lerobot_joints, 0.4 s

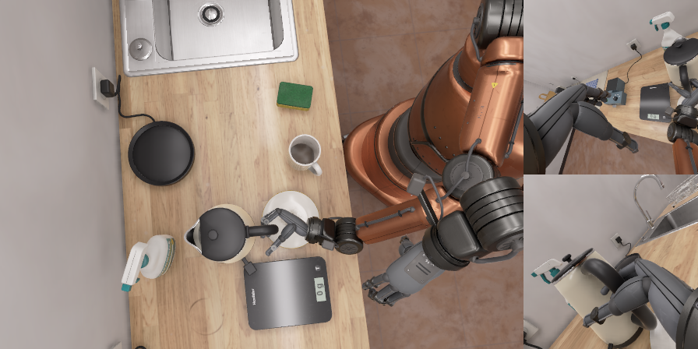R joints -28 105 -68 65 119 -46 57, 674 -296 134, 92 -39 0, -39 -92 -1, 27, tips 13 -10 103, 16 30 95, 4 28 82, -8 26 82. L joints -37 47 2 55 -43 63 46, 579 -105 431, 0 0 -100, -100 0 0, 81, tips 13 10 103, 18 -89 104, 3 -89 105, -11 -90 102. Torso joints 271. Camera 667 -303 1086, -11 -8 -99, -63 78 1
{"right_j1.pos": -27.9, "right_j2.pos": 104.8, "right_j3.pos": -67.9, "right_j4.pos": 64.6, "right_j5.pos": 118.9, "right_j6.pos": -46.4, "right_j7.pos": 57.4, "right_grip.pos": 33, "right_thumb_x.pos": 12.8, "right_thumb_y.pos": -10.5, "right_thumb_z.pos": 103.2, "right_index_x.pos": 16.5, "right_index_y.pos": 30.3, "right_index_z.pos": 95.4, "right_middle_x.pos": 3.9, "right_middle_y.pos": 27.6, "right_middle_z.pos": 82.3, "right_ring_x.pos": -7.5, "right_ring_y.pos": 26.0, "right_ring_z.pos": 82.1, "left_j1.pos": -36.8, "left_j2.pos": 47.4, "left_j3.pos": 1.9, "left_j4.pos": 55.0, "left_j5.pos": -42.8, "left_j6.pos": 62.9, "left_j7.pos": 46.3, "left_grip.pos": 100, "left_thumb_x.pos": 12.6, "left_thumb_y.pos": 10.3, "left_thumb_z.pos": 103.3, "left_index_x.pos": 17.8, "left_index_y.pos": -89.0, "left_index_z.pos": 104.3, "left_middle_x.pos": 3.4, "left_middle_y.pos": -89.5, "left_middle_z.pos": 105.3, "left_ring_x.pos": -10.6, "left_ring_y.pos": -90.1, "left_ring_z.pos": 102.1, "t1.pos": 270.6}

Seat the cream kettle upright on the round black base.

{"right_j1.pos": -22.6, "right_j2.pos": 104.3, "right_j3.pos": -67.4, "right_j4.pos": 56.1, "right_j5.pos": 118.9, "right_j6.pos": -48.7, "right_j7.pos": 53.0, "right_grip.pos": 28, "right_thumb_x.pos": 12.5, "right_thumb_y.pos": -10.3, "right_thumb_z.pos": 103.3, "right_index_x.pos": 16.1, "right_index_y.pos": 27.5, "right_index_z.pos": 88.5, "right_middle_x.pos": 4.6, "right_middle_y.pos": 23.2, "right_middle_z.pos": 67.2, "right_ring_x.pos": -6.6, "right_ring_y.pos": 20.0, "right_ring_z.pos": 66.2, "left_j1.pos": -36.8, "left_j2.pos": 47.4, "left_j3.pos": 1.9, "left_j4.pos": 55.0, "left_j5.pos": -42.8, "left_j6.pos": 62.9, "left_j7.pos": 46.3, "left_grip.pos": 100, "left_thumb_x.pos": 12.6, "left_thumb_y.pos": 10.3, "left_thumb_z.pos": 103.3, "left_index_x.pos": 17.8, "left_index_y.pos": -89.0, "left_index_z.pos": 104.3, "left_middle_x.pos": 3.4, "left_middle_y.pos": -89.5, "left_middle_z.pos": 105.3, "left_ring_x.pos": -10.6, "left_ring_y.pos": -90.1, "left_ring_z.pos": 102.1, "t1.pos": 270.6}
